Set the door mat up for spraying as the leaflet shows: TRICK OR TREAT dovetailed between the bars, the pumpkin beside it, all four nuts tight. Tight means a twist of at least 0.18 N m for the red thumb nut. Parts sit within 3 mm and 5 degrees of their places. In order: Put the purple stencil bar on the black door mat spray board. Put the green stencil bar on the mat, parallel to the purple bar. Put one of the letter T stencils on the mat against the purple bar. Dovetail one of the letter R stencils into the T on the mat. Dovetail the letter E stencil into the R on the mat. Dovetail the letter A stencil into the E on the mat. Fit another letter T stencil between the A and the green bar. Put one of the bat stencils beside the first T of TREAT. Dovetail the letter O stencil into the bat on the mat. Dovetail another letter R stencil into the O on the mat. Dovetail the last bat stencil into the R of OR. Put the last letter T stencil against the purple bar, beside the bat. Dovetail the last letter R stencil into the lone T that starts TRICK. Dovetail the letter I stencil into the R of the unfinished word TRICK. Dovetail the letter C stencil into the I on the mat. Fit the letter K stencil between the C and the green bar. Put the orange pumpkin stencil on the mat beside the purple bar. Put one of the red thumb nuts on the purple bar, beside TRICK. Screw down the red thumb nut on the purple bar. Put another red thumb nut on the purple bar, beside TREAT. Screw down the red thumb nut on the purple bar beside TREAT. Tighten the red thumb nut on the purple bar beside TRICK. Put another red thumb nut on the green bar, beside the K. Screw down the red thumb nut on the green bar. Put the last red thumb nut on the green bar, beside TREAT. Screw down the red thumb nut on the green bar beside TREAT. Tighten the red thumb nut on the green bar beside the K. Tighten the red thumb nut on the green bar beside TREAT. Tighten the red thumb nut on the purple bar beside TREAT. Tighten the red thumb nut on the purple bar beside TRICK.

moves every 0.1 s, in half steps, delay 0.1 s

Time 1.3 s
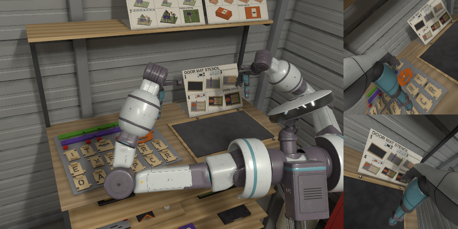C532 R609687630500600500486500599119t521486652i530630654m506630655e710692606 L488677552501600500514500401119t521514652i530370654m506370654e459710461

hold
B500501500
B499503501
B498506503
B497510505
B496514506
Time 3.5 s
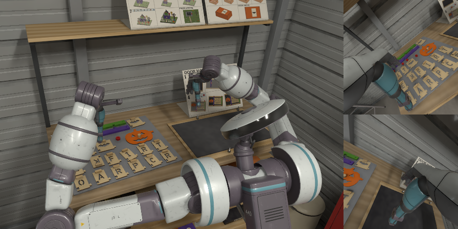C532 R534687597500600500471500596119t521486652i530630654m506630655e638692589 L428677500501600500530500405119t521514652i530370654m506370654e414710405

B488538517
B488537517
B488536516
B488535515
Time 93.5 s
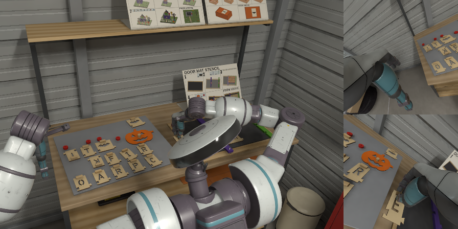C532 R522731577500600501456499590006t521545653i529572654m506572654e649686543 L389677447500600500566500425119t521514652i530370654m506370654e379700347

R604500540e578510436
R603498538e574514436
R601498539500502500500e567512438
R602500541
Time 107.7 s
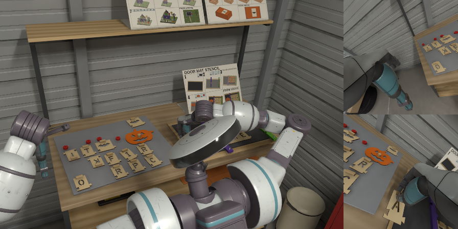C532 R529731570500600500455500590006t521547653i529573654m506574654e656691538 L389677447500600500566500425119t521514652i530370654m506370654e379700347

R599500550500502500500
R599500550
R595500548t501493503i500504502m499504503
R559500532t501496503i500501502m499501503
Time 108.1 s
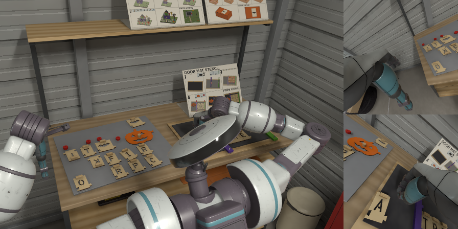C532 R551731581500600500456500590000t521556651i529568653m506567651e672693524 L389677447500600500566500425119t521514652i530370654m506370654e379700347

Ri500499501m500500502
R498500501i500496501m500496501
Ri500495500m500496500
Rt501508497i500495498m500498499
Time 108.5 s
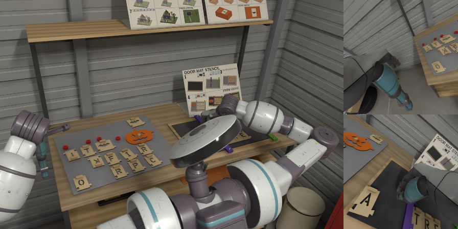C532 R559731585500600500456500590000t521551654i529569655m506568654e676694519 L389677447500600500566500425119t521514652i530370654m506370654e379700347

Rt501513495i500492496m500497498
Rt501512496
R500500500t501506498i500495498m500499500
R496500498t500502499i500497499m500501500
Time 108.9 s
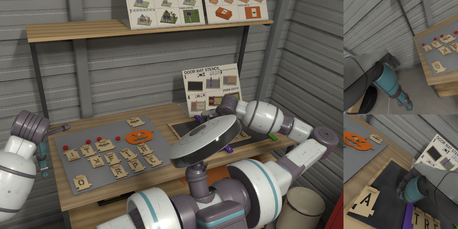C532 R559731585500600500456500590000t521554653i530567654m506564653e676694519 L389677447500600500566500425119t521514652i530370654m506370654e379700347

R485500491500498500500t500496500i500502500m500505501
R470500481500496500500t500487500i500509500m500511501
R448500469500494500500t500484501i500512501m500514501
R432502457500492500500t500486500i500510500
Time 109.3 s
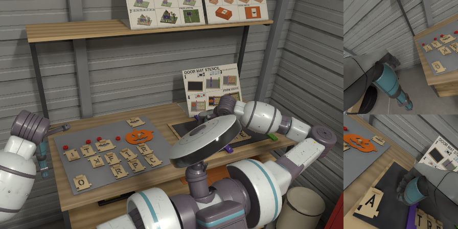C532 R554731582500600500455500589005t521547653i530572654m506572654e675694521 L389677447500600500566500425119t521514652i530370654m506370654e379700347

R428510455500490500500t500492500i500505500
R439520462501492502500t500497500
R464528475e484502517
R488526491
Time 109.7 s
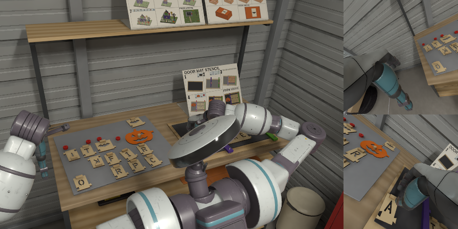C532 R540734573500600501449499586023t521536653i530580655m506580655e667695529 L389677447500600500566500425119t521514652i530370654m506370654e379700347

R499514498
R500506500
hold
hold
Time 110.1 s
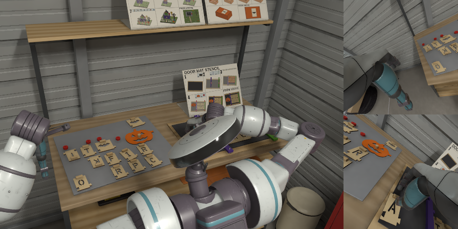C532 R539737573499600500449499586024t521536653i530580655m506580655e666695529 L389677447500600500566500425119t521514652i530370654m506370654e379700347

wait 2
R500502500
R500508500499498498500
R500512500
R500512500
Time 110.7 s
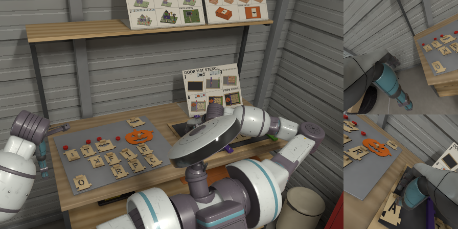C532 R539738573500600500449500586024t521536653i530580655m506580655e666695530 L389677447500600500566500425119t521514652i530370654m506370654e379700347

R499512498
R499512498498500501500
R500510500
R502510499
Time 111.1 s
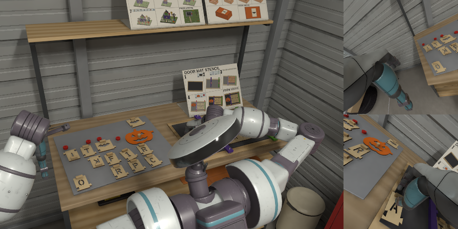C532 R539740572500600499449500586024t521536653i530580655m506580655e666696530 L389677447500600500566500425119t521514652i530370654m506370654e379700347

R502510499
R500510500
R500508500
R500508500
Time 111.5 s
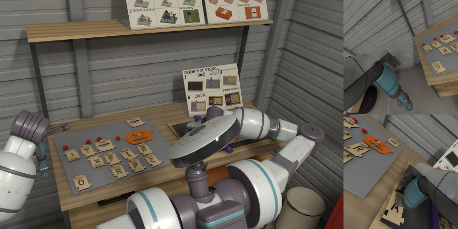C532 R539742572500600499449500586024t521536653i530580655m506580655e667697529 L389677447500600500566500425119t521514652i530370654m506370654e379700347

R500510500
R500510500
R500500500
hold
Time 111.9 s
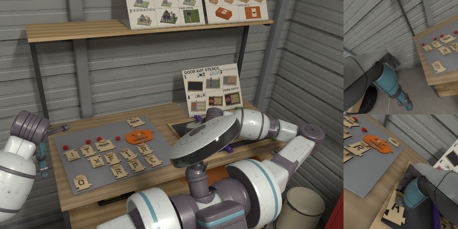C532 R539743572500600499449501586023t521536653i530580655m506580655e667697529 L389677447500600500566500425119t521514652i530370654m506370654e379700347

Rt501500500
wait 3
Ri500499500m500499500
Rt500504500i500496500m500495500
Ri500495500
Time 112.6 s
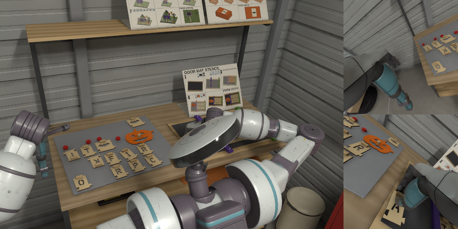C532 R539743572500600499449500586021t522537653i530579655m506579655e667697529 L389677447500600500566500425119t521514652i530370654m506370654e379700347

Rt500504500i500495500m500494500
Rt500504500i500495500m500494500
Rt500504500i500495500m500494500
Rt500504500i500495500m500500499
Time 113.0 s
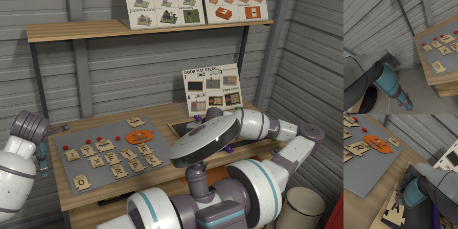C532 R539743572500600499449500586010t522541653i530572655m506572655e667697529 L389677447500600500566500425119t521514652i530370654m506370654e379700347

Rt500499500
Rt500507498i500495498m500496498
Rt501516495i500490496m501492498
Rt503526491i499485494m501490497
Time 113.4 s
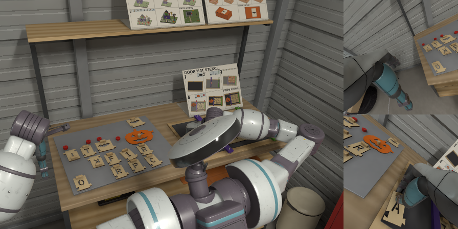C532 R539743572500600499449500586008t521542653i530570655m506571654e667697529 L389677447500600500566500425119t521514652i530370654m506370654e379700347

R503490501t503525491i499485494
R507474503t503525491m500491497
R528470516500502500500i500484494m500490496
R559476532
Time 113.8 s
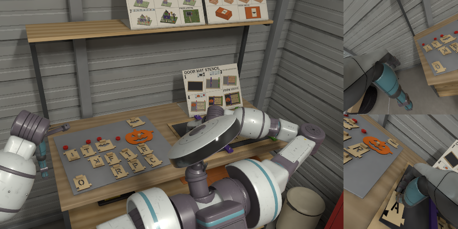C532 R540740573500600499449500586006t522543653i530570654m506570655e667697529 L389677447500600500566500425119t521514652i530370654m506370654e379700347

R584486545500504500500
R594494550500504500500
R597498551500504500500
R598500553500504500500
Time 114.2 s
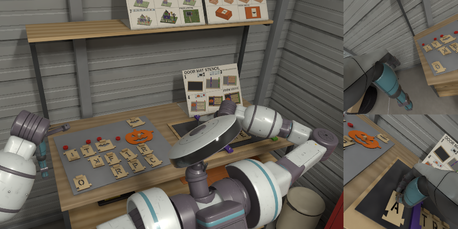C532 R559737582500600499451500587006t522543653i531569655m505570655e677696518 L389677447500600500566500425119t521514652i530370654m506370654e379700347

R598500553502504499500
R598500553502504499500
R597500551500504500500
R597500551500504500500
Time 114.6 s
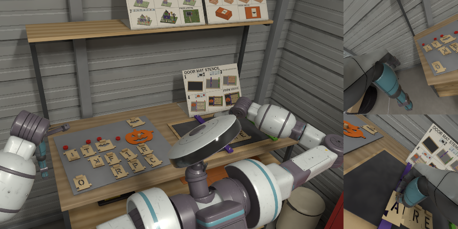C532 R580737594500600500453500588006t522543653i531569655m505570655e685695506 L389677447500600500566500425119t521514652i530370654m506370654e379700347

R596500554502504499500
R596500554502504499500
R597502551502504499500
R598500553502504499500e511504479 Le502500499
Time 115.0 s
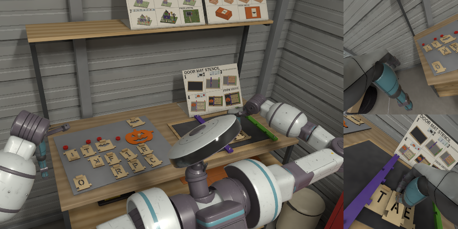C532 R601737605500600500456500590006t522543653i531569655m505570655e689694499 L389677447500600500566500425119t521514652i530370654m506370654e379700347

R594500550500504500500
R588500547500504500500
R566510535502504499500
R538520519
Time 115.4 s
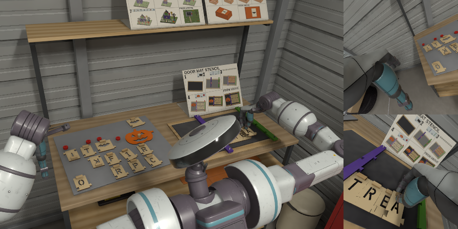C532 R621738616500600500458500591006t522543653i531569655m505570655e691694496 L389677447500600500566500425119t521514652i530370654m506370654e379700347

R514518508
hold
hold
R500500500
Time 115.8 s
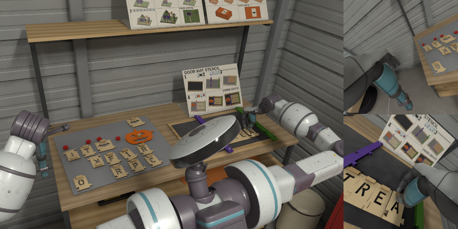C532 R624740617500600501459499591006t522543653i531569655m505570655e691694495 L389677447500600500566500425119t521514652i530370654m506370654e379700347

hold
hold
R499502503501498497500
R498506504500496496500
R499510503
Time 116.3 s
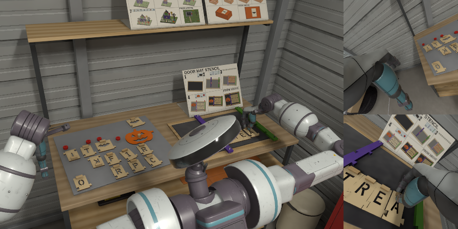C532 R624741618501600501458500591006t522543653i531569655m505570655e691694495 L389677447500600500566500425119t521514652i530370654m506370654e379700347

R501510502
R500508500
R497506499
R499506498
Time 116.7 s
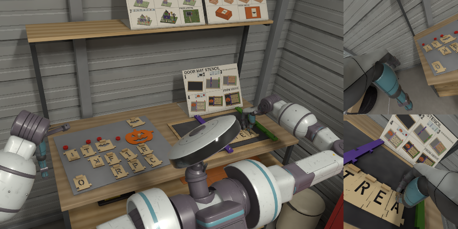C532 R624743618502600501457500590006t522543653i531569655m505570655e691694496 L389677447500600500566500425119t521514652i530370654m506370654e379700347

Ri498486494m501490495
R500500500
hold
hold
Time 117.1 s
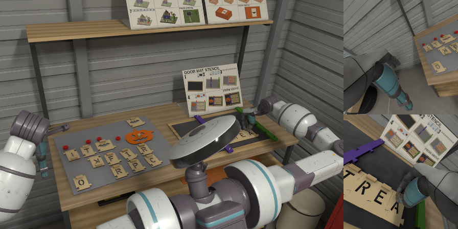C532 R624743618502600501457500590006t522543653i529570654m506569654e691694496 L389677447500600500566500425119t521514652i530370654m506370654e379700347

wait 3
Rt502521492i500487495m501492496
Rt501509497i500495498m500496498
Rt500499500i500501500m499500500
Rm500501500
Ri500501500
Rt500499500m501501500
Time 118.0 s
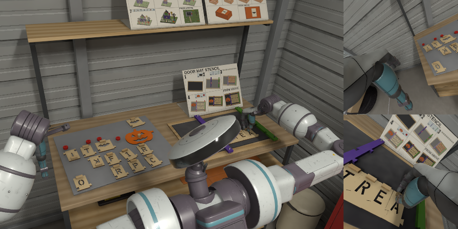C532 R624743618502600501457500590010t522541653i529571655m506571655e691694496 L389677447500600500566500425119t521514652i530370654m506370654e379700347

Rt500498500i500502500m500502500
Rt500495500i500507500m500508500
Rt500495500
Rt500497500i501504500m500505500
hold
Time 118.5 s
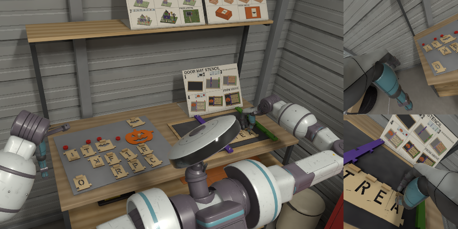C532 R624743618502600501457500590020t522537653i529577655m506577655e691694496 L389677447500600500566500425119t521514652i530370654m506370654e379700347

R500498500
hold
R500496500t500501500
R500494500i500502500m500501500
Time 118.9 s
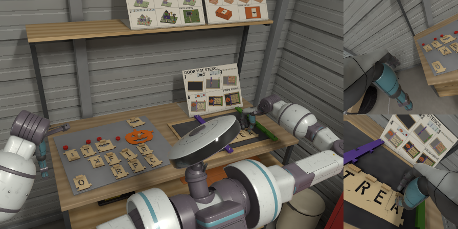C532 R624743618502600501457500590022t522536653i530578655m506578655e691694496 L389677447500600500566500425119t521514652i530370654m506370654e379700347

R499482498
R495470499
R475460494
R448458487
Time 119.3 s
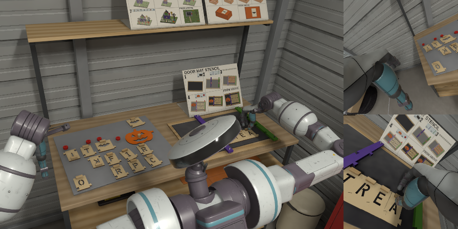C532 R623738617502600501457500591022t522537653i530580655m506579655e691694496 L389677447500600500566500425119t521514652i530370654m506370654e379700347

R420472481
R402488478
R396500475500498500500
R393500474
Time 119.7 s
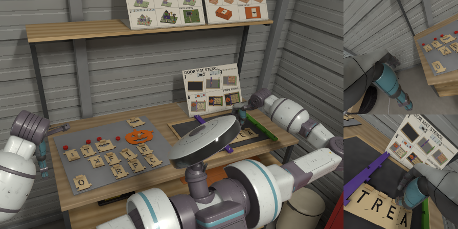C532 R605733613502600501457500590022t522537653i530580655m506579655e688695501 L389677447500600500566500425119t521514652i530370654m506370654e379700347

R394500473
R394500473
R394500473e463502555
R393502474e457504557
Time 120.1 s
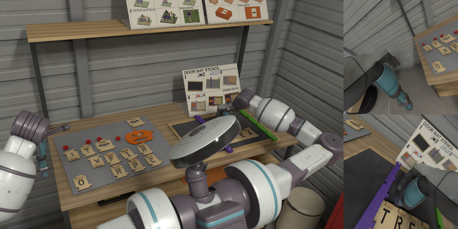C532 R579733607502600501457500590022t522537653i530580655m506579655e680697514 L389677447500600500566500425119t521514652i530370654m506370654e379700347

R393498474e450506561
R394502473498498501500e448508560
R393498474e443504560
R393500474
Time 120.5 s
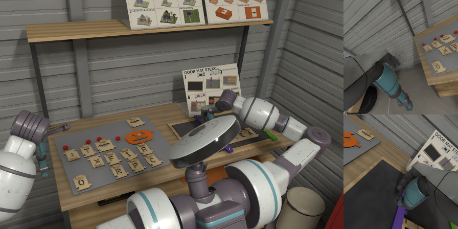C532 R559733602502600500456500590022t522537653i530580655m506579655e672698524 L389677447500600500566500425119t521514652i530370654m506370654e379700347

R394500473
R394502473500498500500
R393500474e426504559
R393500474e416500558
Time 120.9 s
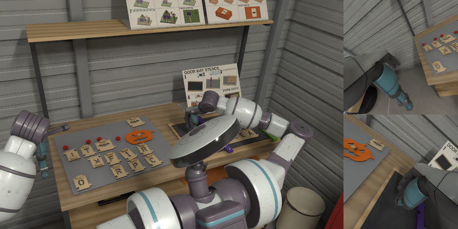C532 R535733596502600500455501589022t522537653i530580655m506579655e657700538 L389677447500600500566500425119t521514652i530370654m506370654e379700347

R393498474e414502555
R393498474e414502550
R394502473e407502547
R394500473501498502500e406500541
